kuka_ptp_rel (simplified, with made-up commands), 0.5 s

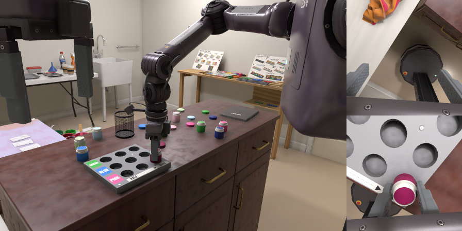R joints 97 38 -124 99 -59 0 140, 465 -193 47, 0 0 -100, 17 -98 0, 37. L joints -30 139 44 110 -76 38 146, 450 245 342, 0 0 -100, 0 -100 0, 110. Torso joints 841. Base. Camera 229 509 429, 24 -92 -32, -97 -26 3

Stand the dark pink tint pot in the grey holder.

R: PTP_REL {A1 -0.79, A2 -0.21, A3 -0.13, A4 -0.57, A5 0.54, A6 -0.34, A7 -0.34}
R: GRIP(46.7)
